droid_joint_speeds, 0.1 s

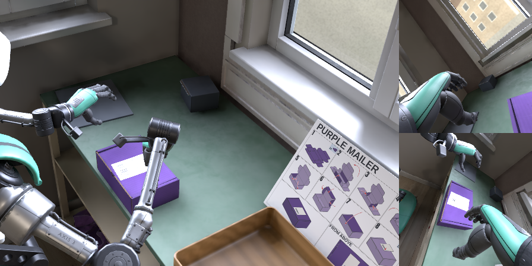R joints 55 50 -34 114 82 -87 -22, 465 -154 185, -4 -10 -99, 34 93 -10, 80, tips 15 -1 124, 21 94 125, 4 95 126, -12 95 122, -27 96 107. L joints 21 45 -46 139 -42 -84 74, 486 177 175, 68 21 -70, -67 -21 -71, 70, tips 15 -4 124, 21 -89 125, 4 -89 125, -13 -89 121, -27 -90 109. Torso joints 192. Base. Camera -32 -1057 1141, 45 64 -62, 83 -55 5

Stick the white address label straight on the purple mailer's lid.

[-0.02, 0.07, 0.07, -0.01, 0.07, -0.02, -0.06, 0.16, 0.000, 0.000, 0.000, 0.000, 0.000, 0.000, 0.000, 0.000, 0.000, 0.000, 0.000, 0.000, 0.000, 0.000, 0.000, 0.00, 0.01, 0.01, 0.00, 0.01, 0.01, 0.01, 0.27, 0.000, 0.000, 0.000, 0.000, 0.000, 0.000, 0.000, 0.000, 0.000, 0.000, 0.000, 0.000, 0.000, 0.000, 0.000, 0.000, 0.000, 0.000, 0.00]
